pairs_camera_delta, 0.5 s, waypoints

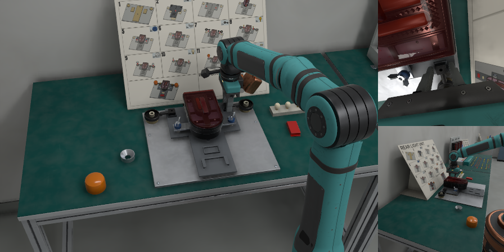R 136 -77 1538, -1 73 68, -18 -67 72, 38. Base. Camera 1035, 1 -73 -68

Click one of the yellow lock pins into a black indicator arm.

position x=+25 y=-31 z=-25 rotation rx=-0.1 ry=-0.3 rz=-0.2 | base forward=+0 left=+0 turn_left=+0.0
